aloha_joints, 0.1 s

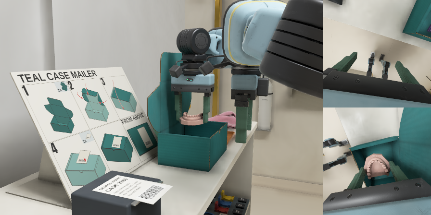R joints 136 7 -88 57 98 -101 -36, 617 -53 130, 0 -2 -100, 100 -6 0, 67. L joints 143 31 -88 106 110 -96 77, 460 109 140, 0 0 -100, 0 -100 0, 110. Torso joints 319. Base. Camera 399 792 295, 34 -93 -16, -94 -34 0
[2.491, 0.541, -1.544, 1.853, 1.914, -1.682, 1.336, 1.00, 2.374, 0.130, -1.531, 1.003, 1.714, -1.759, -0.626, 0.61, 0.319, 0.000, 0.000, 0.000]

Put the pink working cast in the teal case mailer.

[2.491, 0.542, -1.544, 1.854, 1.914, -1.682, 1.336, 1.00, 2.361, 0.132, -1.532, 1.011, 1.705, -1.746, -0.621, 0.52, 0.319, 0.000, 0.000, 0.000]
